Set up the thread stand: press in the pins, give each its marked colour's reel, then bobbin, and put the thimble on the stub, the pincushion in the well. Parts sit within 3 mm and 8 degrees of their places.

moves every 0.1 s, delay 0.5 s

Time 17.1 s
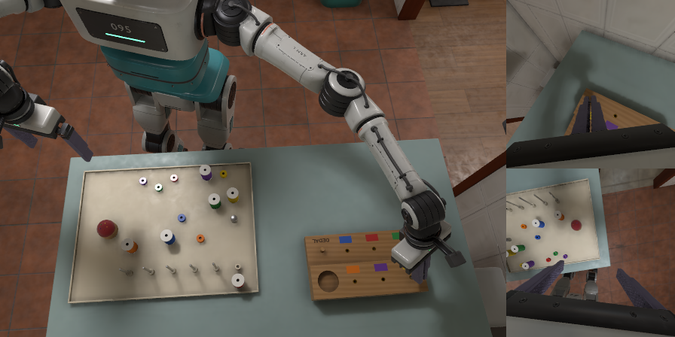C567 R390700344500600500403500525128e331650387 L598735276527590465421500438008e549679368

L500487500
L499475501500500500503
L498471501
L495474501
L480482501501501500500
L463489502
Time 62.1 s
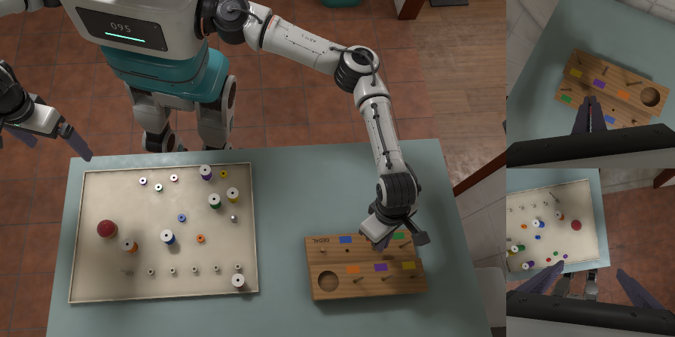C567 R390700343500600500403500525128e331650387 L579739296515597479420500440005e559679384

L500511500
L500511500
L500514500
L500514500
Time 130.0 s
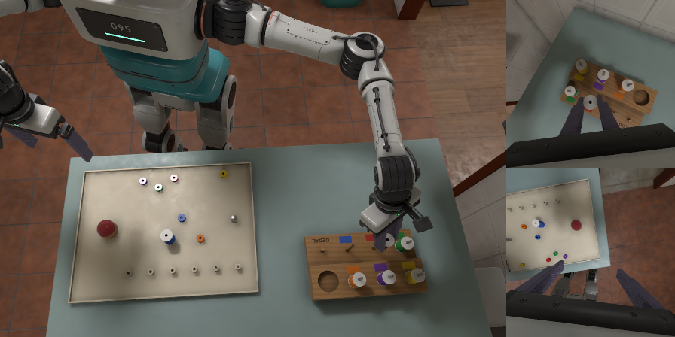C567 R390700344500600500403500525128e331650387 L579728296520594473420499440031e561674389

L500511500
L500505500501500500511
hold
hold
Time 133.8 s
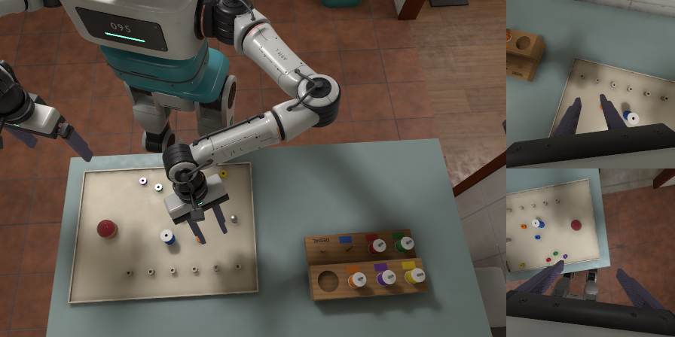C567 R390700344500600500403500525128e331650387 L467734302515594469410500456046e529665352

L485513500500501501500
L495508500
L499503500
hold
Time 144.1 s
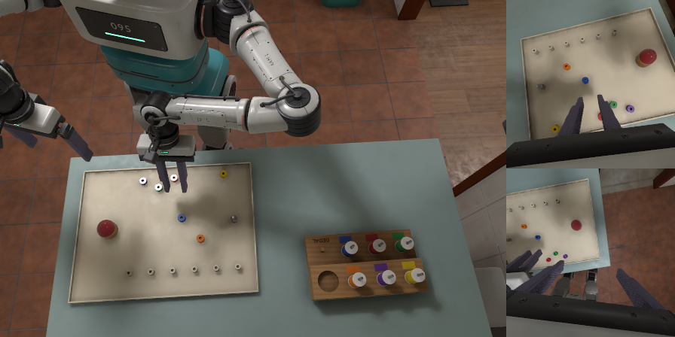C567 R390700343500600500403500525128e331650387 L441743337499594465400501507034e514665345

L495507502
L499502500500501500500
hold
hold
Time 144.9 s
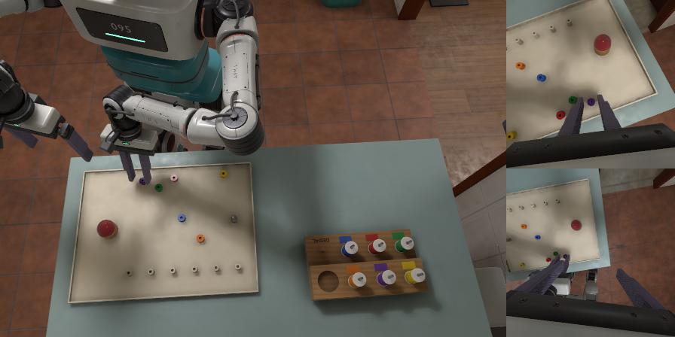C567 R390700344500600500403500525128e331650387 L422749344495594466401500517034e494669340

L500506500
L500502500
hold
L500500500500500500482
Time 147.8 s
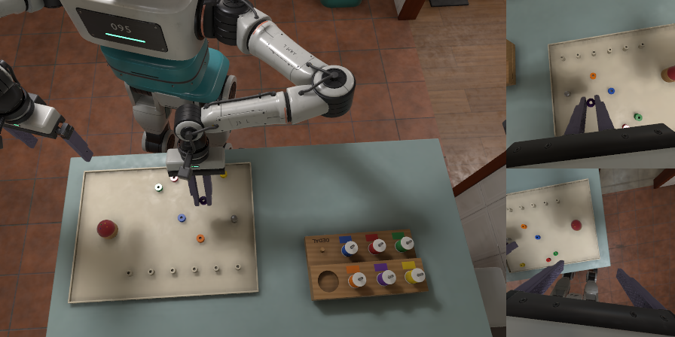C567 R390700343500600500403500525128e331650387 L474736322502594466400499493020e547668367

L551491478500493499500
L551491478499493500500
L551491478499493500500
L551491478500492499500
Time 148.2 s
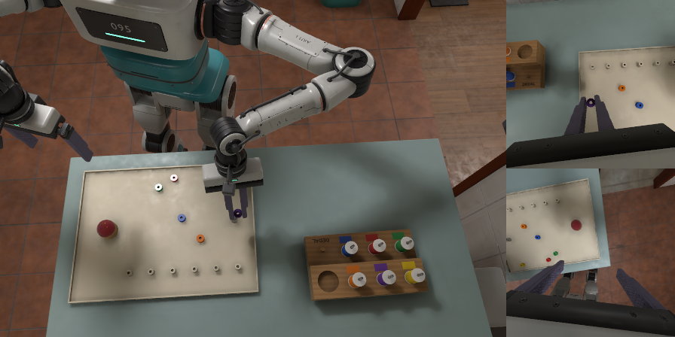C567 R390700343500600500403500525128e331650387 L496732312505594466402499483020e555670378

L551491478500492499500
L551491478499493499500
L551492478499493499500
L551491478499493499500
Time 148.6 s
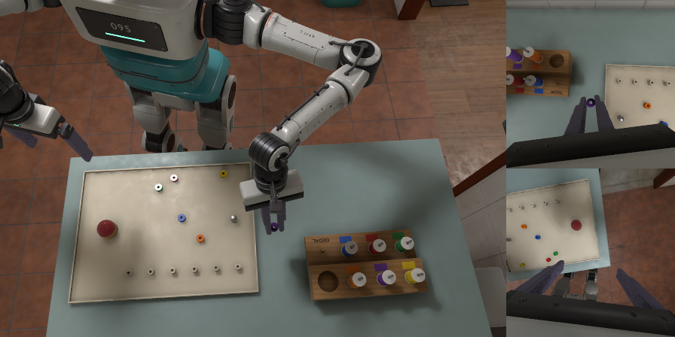C567 R390700344500600500403500525128e331650387 L519728302508594467404499472020e559672384

L550491477500493499500e492491488
L550492477500493499500
L551492477499493499500
L549495478499493499500
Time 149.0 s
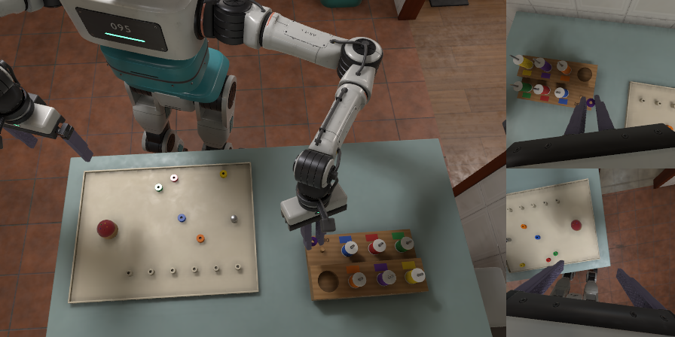C567 R390700344500600500403500525128e331650387 L541725293512594469407499462020e558672383

L544498480499494499500
L529503486499496499500
L515507492
L506505496
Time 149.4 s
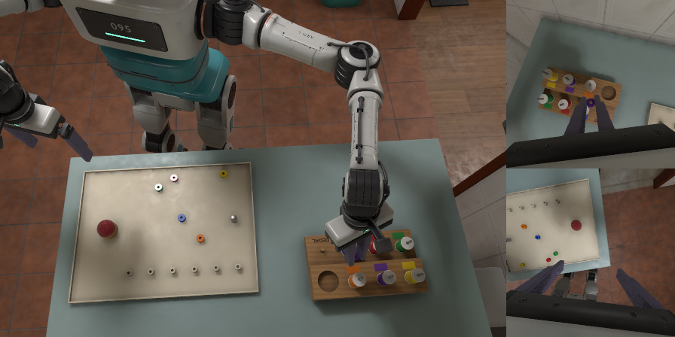C567 R390700344500600500403500525128e331650387 L564721283515594471412500452020e554668376

L501502498500500499500
hold
hold
hold
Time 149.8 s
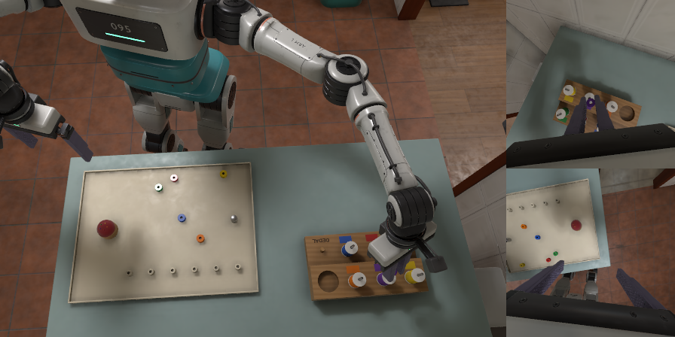C567 R390700343500600500403500525128e331650387 L580721276517594472416499446020e547668367

hold
L500502500
L500504500499499500500
L500505500
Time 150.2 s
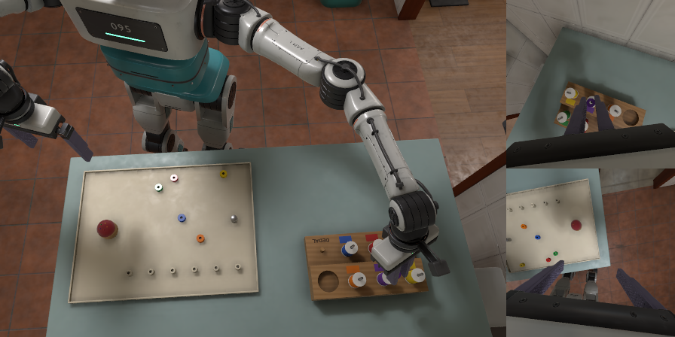C567 R390700343500600500403500525128e331650387 L581722276519594471416500446020e546668366

L500506500500500500500
L499506500
L499506500
L500504500
hold
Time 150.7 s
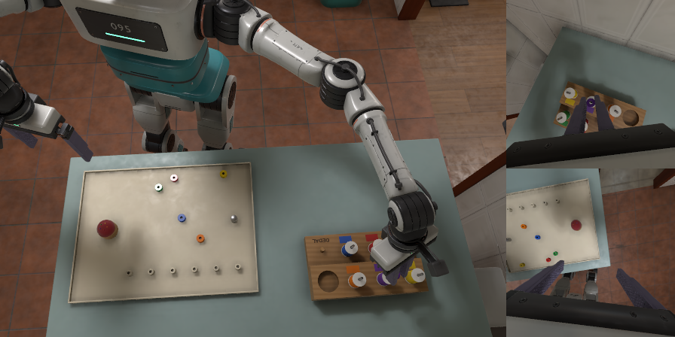C567 R390700343500600500403500525128e331650387 L581723276519594471416500445020e547668367

hold
hold
L500508500
L500514500
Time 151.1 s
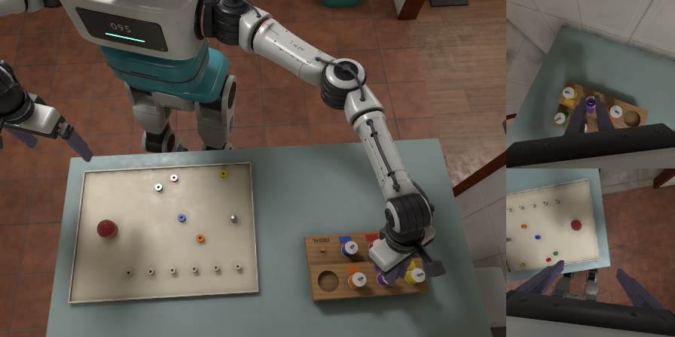C567 R390700343500600500403500525128e331650387 L580726276519594471416500445020e547669367

L500511500
L500505500500500500511
hold
hold
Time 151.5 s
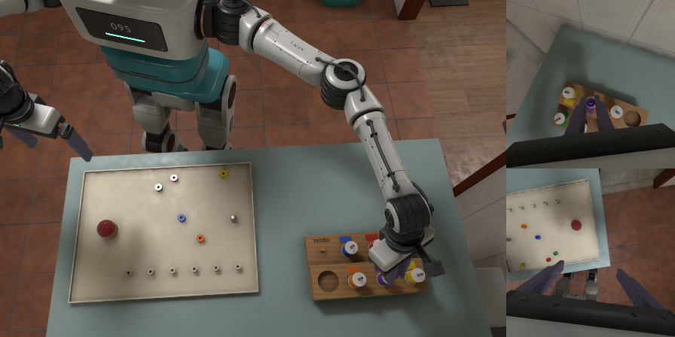C567 R390700344500600500403500525128e331650387 L580727276519594471416500445020e547670367

hold
hold
hold
L500490500
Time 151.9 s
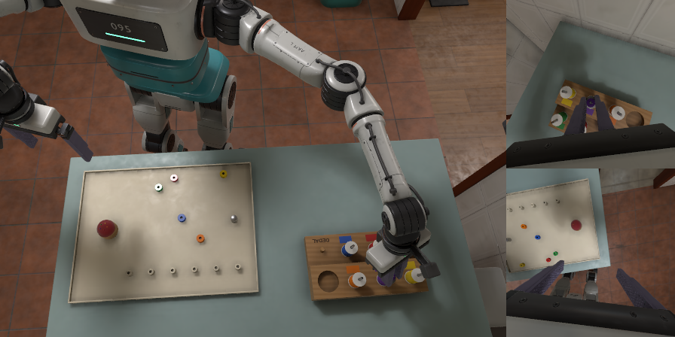C567 R390700344500600500403500525128e331650387 L580731276519594471416500445020e548671367

L499480500500500500504
L492476502
L482479504500501500500e506491509
L468488508500502500500e512494516
L456497511500502500500
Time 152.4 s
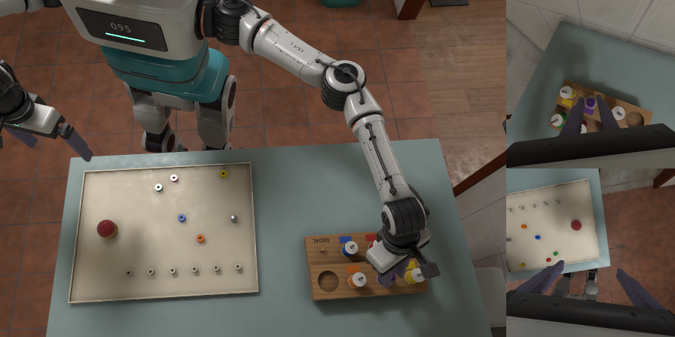C567 R390700343500600500403500525128e331650387 L581729275519594471416500445031e548670367

L450504512501502500500
L449508512501503501500
L449511512500503501500
L449513513500503501500
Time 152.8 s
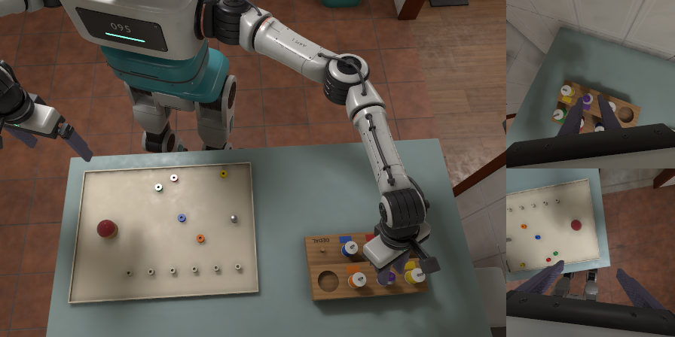C567 R390700344500600500403500525128e331650387 L570720278518594470415500447035e550667371

L449513513501503501500
L449513512501503501500e497498496
L449513511e495497493
L450513512500502501500e493498490
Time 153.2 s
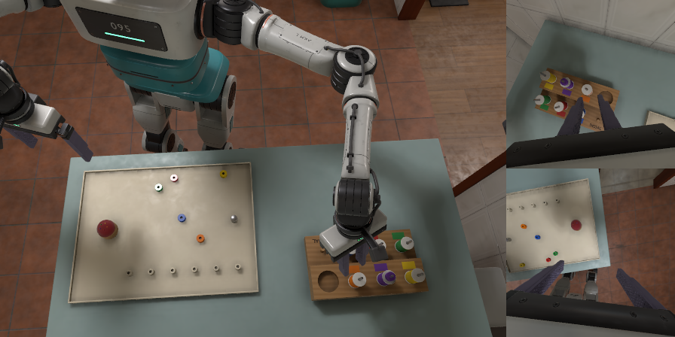C567 R390700343500600500403500525128e331650387 L551723282518594469413500450035e554669376

L449513512501503500500e491499487
L450512512501503500500e489498485
L450513512500503501500e487497484
L449513512500503501500e484496482
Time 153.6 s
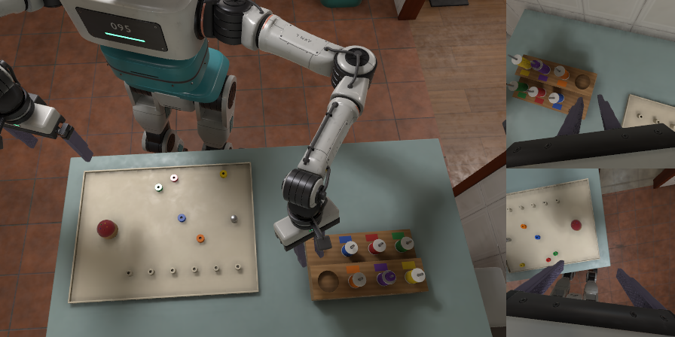C567 R390700343500600500403500525128e331650387 L528729288516594469412500453035e553669375

L449512512501503501500
L450512512501503500500
L450514512500503500500
L450515512500503501500
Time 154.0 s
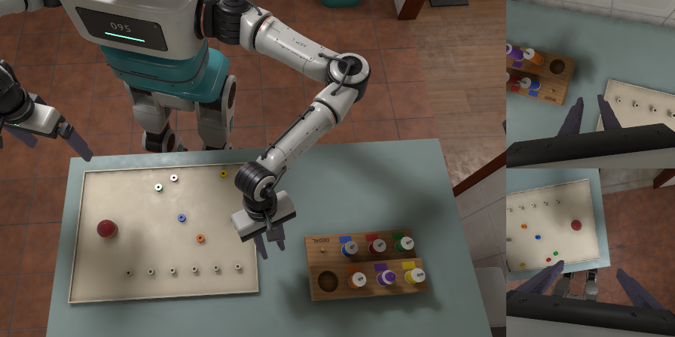C567 R390700343500600500403500525128e331650387 L506735293515594469410500457035e548668368

L453515511500503501500
L458516510e473502481
L471516507500501500500e478501486
L485514503500501500500
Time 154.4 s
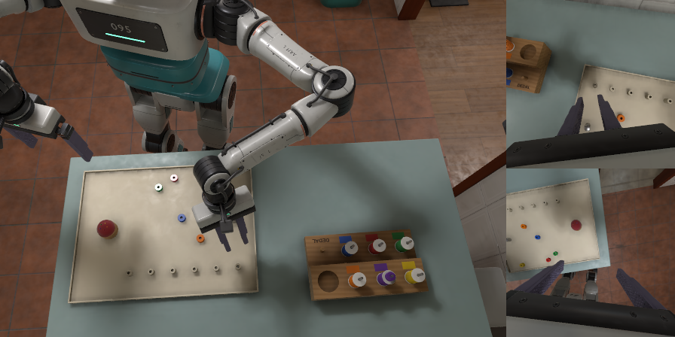C567 R390700343500600500403500525128e331650387 L484740299514594468408501461035e538667359

L495508501
hold
hold
hold
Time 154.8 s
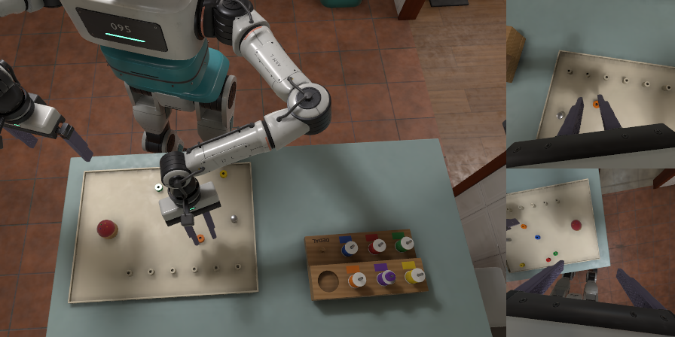C567 R390700343500600500403500525128e331650387 L466747303513594468407500463035e527668350

L500506500
L501512500500501501500
L501514500
L501512500
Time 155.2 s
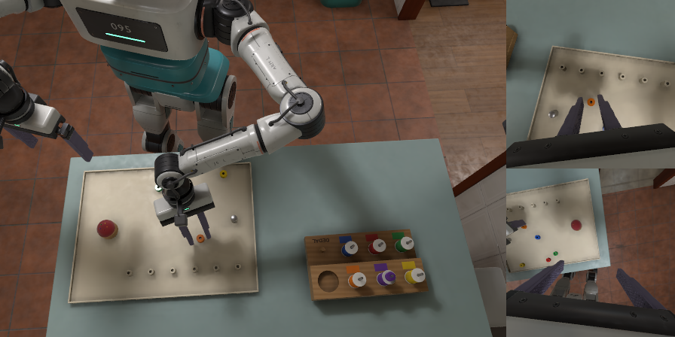C567 R390700344500600500403500525128e331650387 L465749303513594468407500464035e526669350

hold
L499502500
hold
L500500500500500500481
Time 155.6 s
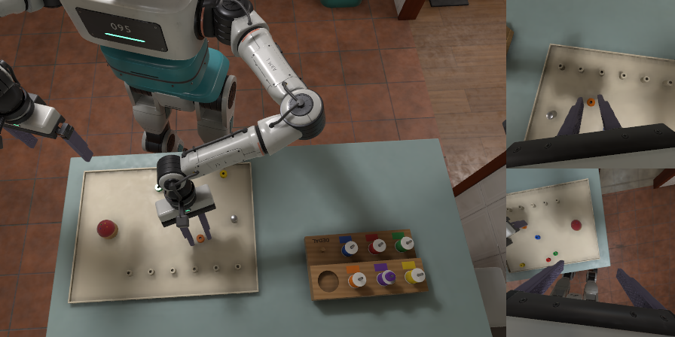C567 R390700343500600500403500525128e331650387 L466753303512594468406499465035e526671350

hold
hold
hold
hold
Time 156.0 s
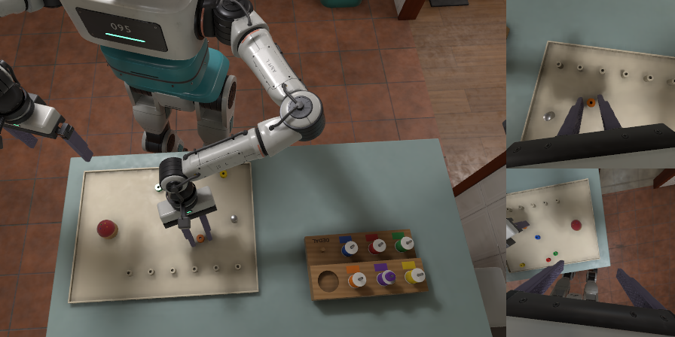C567 R390700344500600500403500525128e331650387 L465755303512594468406499465035e526672350

hold
L500500500500500500495
hold
hold
L504493499
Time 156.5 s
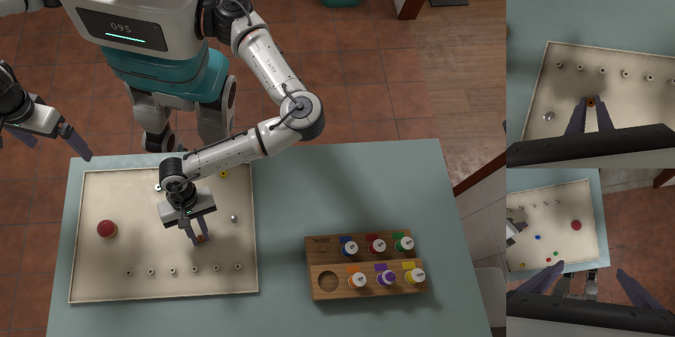C567 R390700344500600500403500525128e331650387 L465755303512594468406499465020e526672350

L511485497500499500500
L525480492
L538479489501499500500
L545480487500498500500
L547481486
L548482485500498499500e523495521
L549484486e520496520
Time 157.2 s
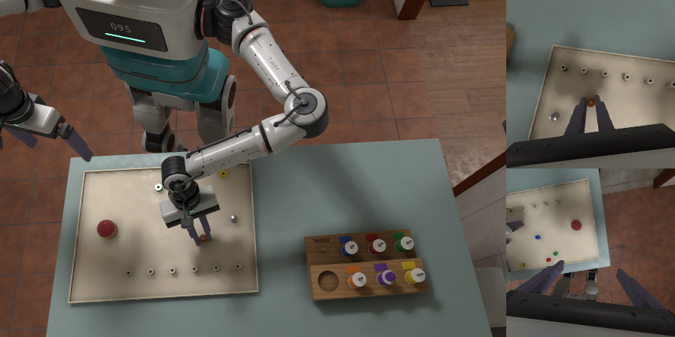C567 R390700344500600500403500525128e331650387 L471749301512594468407499464020e530670352

L549485486500498499500e518499519
L549484485500498500500
L548484485500498500500
L548484486
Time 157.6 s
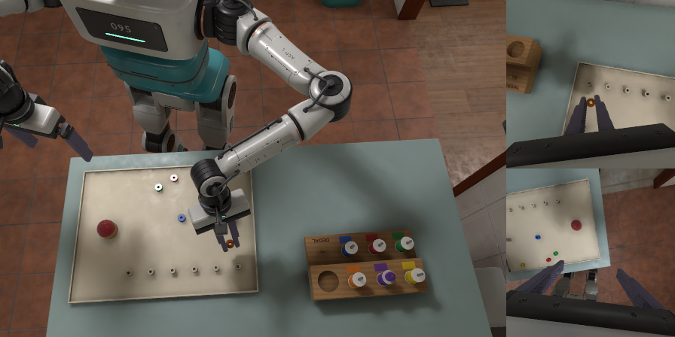C567 R390700344500600500403500525128e331650387 L491741295512594468408499462020e542669362

L549485486499498499500
L549484485499498499500
L549484486500498499500
L548485486500498499500e501495503
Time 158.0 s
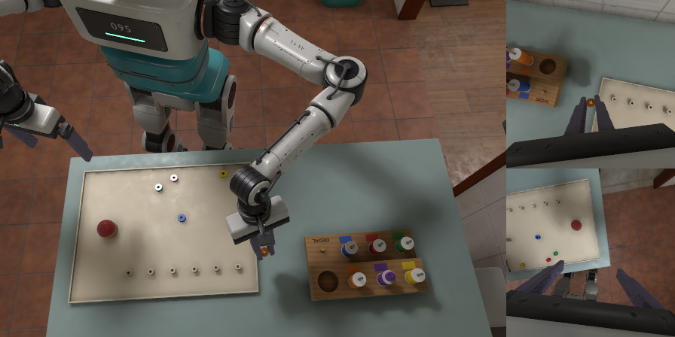C567 R390700344500600500403500525128e331650387 L513734289513594469409499459020e549669370

L549486485
L548486485499498499500
L545489486
L541493488500498499500
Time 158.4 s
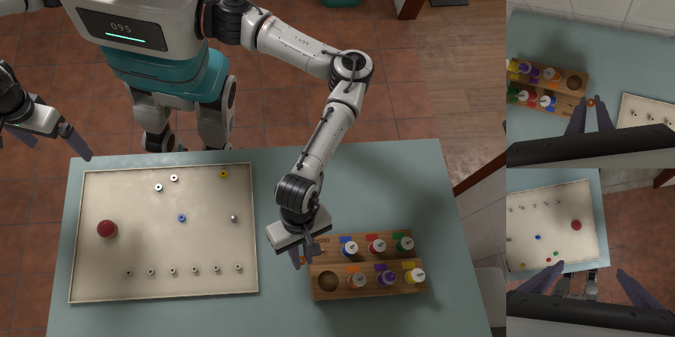C567 R390700344500600500403500525128e331650387 L534727283514594469410500457020e552669373

L528500491
L514505495
L505505498
hold
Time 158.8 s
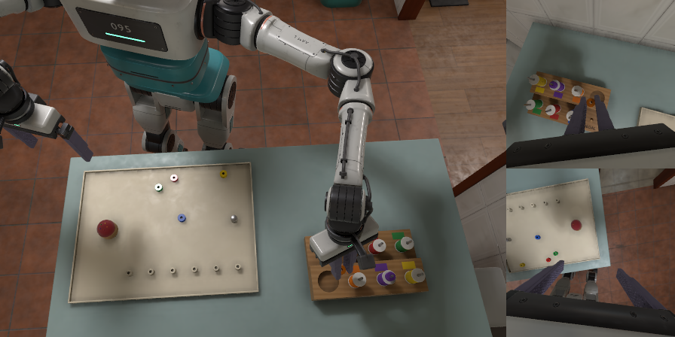C567 R390700344500600500403500525128e331650387 L555721277515594470411500455020e551667372

hold
hold
L499502500
L499505501499500501500
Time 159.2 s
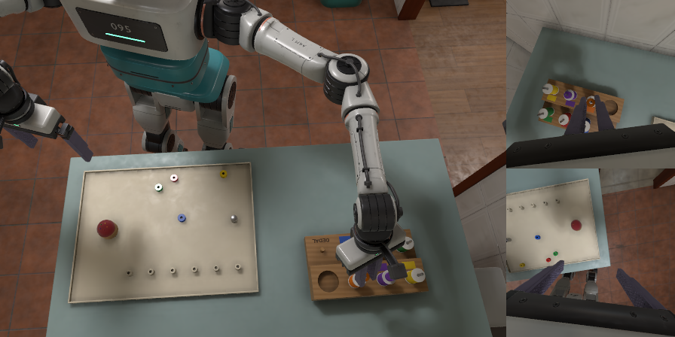C567 R390700343500600500403500525128e331650387 L563722274516594470411500454020e549667369

L499506501
L500506500
L500507500
L500506500
L500504500
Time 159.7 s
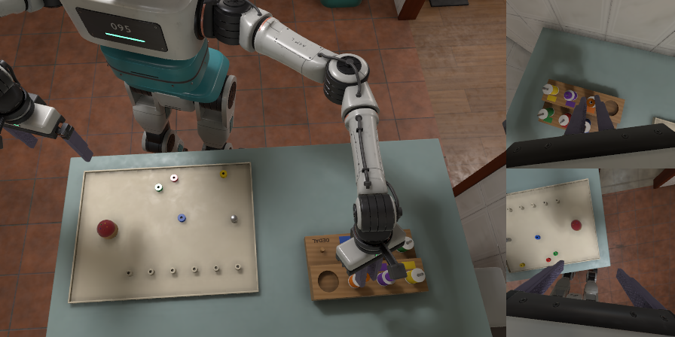C567 R390700343500600500403500525128e331650387 L563723274516594470411500454020e549668370

hold
hold
hold
L500507500
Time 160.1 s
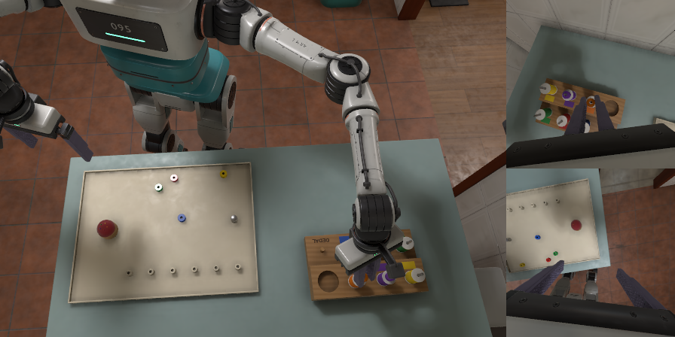C567 R390700343500600500403500525128e331650387 L563726274515594469411499454020e550669370

L500514500
L500512500
L500505500500500500511
L500501500
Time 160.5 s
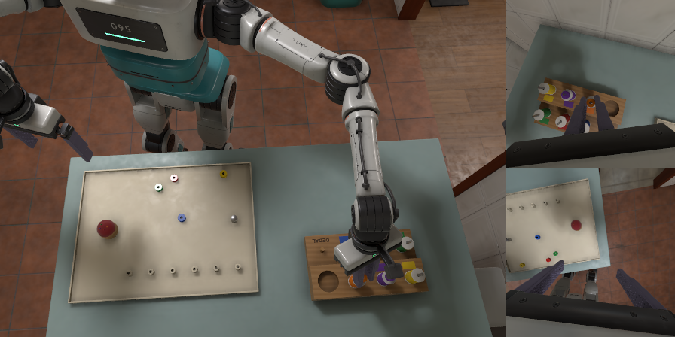C567 R390700344500600500403500525128e331650387 L563726274515594469411499454020e550669370

hold
hold
hold
hold
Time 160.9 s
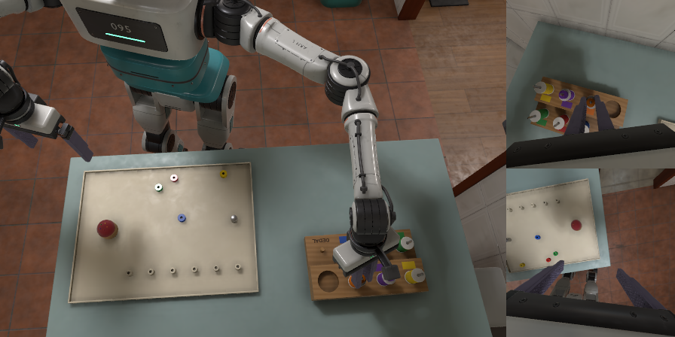C567 R390700343500600500403500525128e331650387 L563731274515594469411499454020e550670370

hold
hold
L500490500
L499481501500500500504
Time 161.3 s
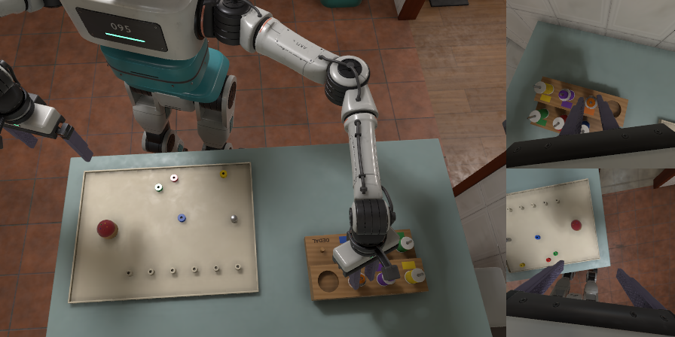C567 R390700344500600500403500525128e331650387 L563731274515594469411499454031e550670370

L493481504
L485486507e504493507
L472494514500501500500
L460500520
L455504523
L452506524501501500500
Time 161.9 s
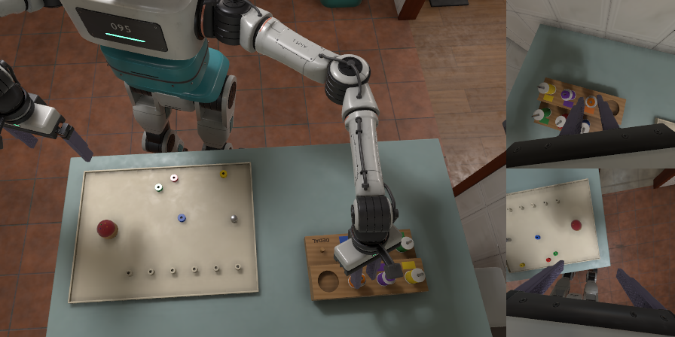C567 R390700344500600500403500525128e331650387 L562725275515594469411499454031e550669371

L452508524
L452509524
L452510524501501501500
L452510524e498498497
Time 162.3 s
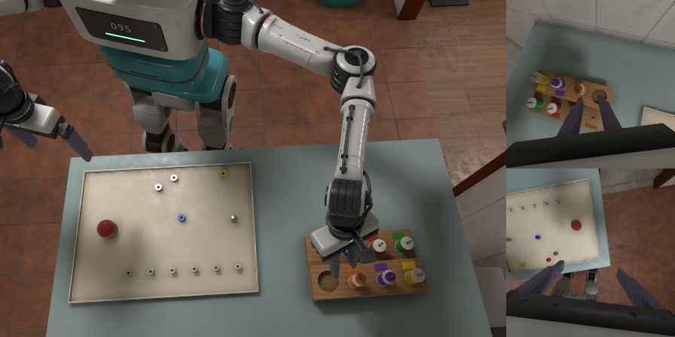C567 R390700344500600500403500525128e331650387 L544724284516594468411500455035e554669376

L452509524500501501500e495495493
L452509524500501500500
L452509524501502500500
L452510524
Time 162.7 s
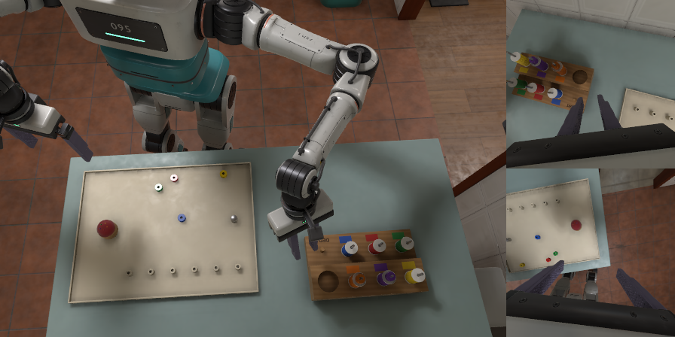C567 R390700344500600500403500525128e331650387 L525727293515594469410500456035e555670378

L452510524
L452509523e480493477
L453509523501501501500e476490476
L453509524e473493475
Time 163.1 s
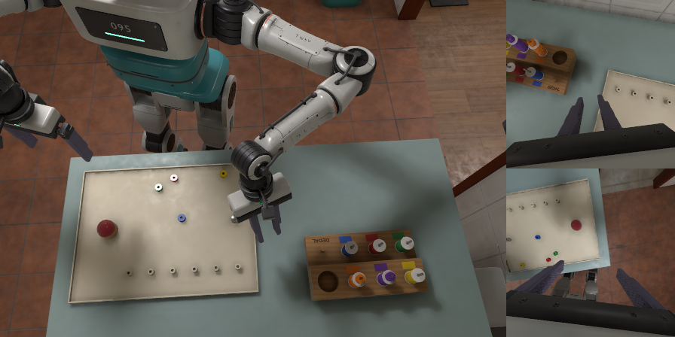C567 R390700344500600500403500525128e331650387 L504731304515594468410500457035e552669373

L452509524500501500500
L452509524500502500500
L452509524
L453509524
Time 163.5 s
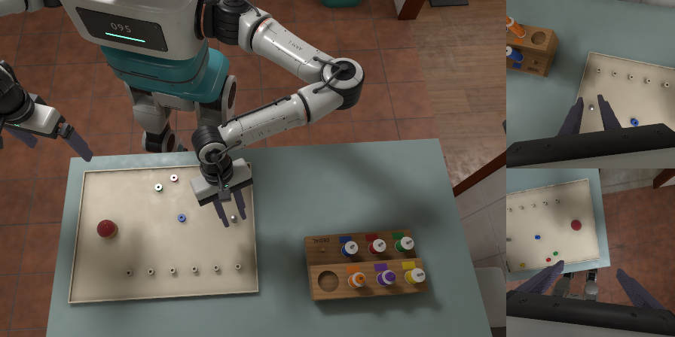C567 R390700343500600500403500525128e331650387 L481736315514594469409500458035e543666363

L453510523e453498478
L453511523500501501500
L455512522
L460513520501501501500
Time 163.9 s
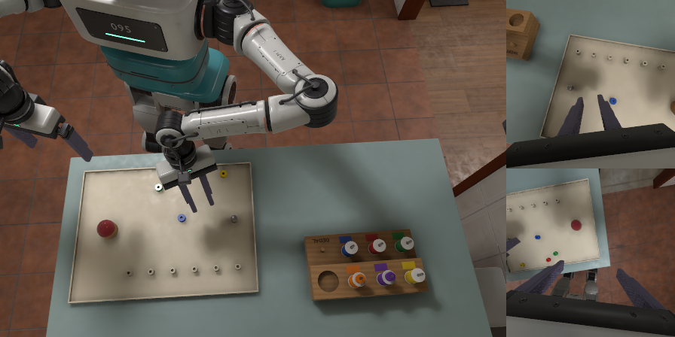C567 R390700343500600500403500525128e331650387 L462739325514594468408500460035e527665351

L472514514
L486513507500501500500
L495508502
hold
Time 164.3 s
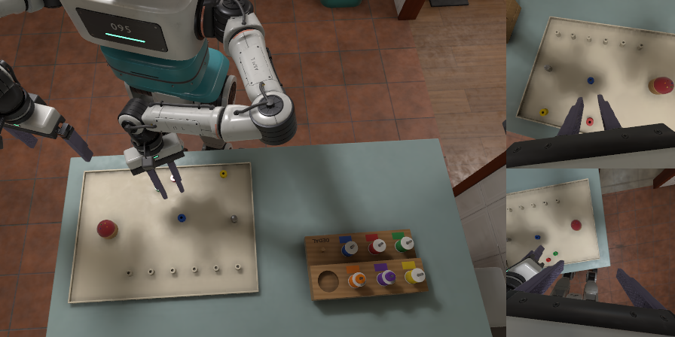C567 R390700344500600500403500525128e331650387 L442744335514594468408500461035e505665342

hold
hold
L501505500
L501511501501500501500
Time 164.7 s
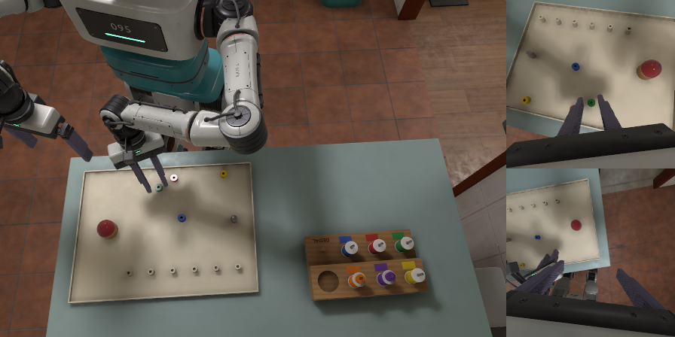C567 R390700343500600500403500525128e331650387 L434749339514594468408500462035e495669341

L500513501
L500512500
L500507500
hold
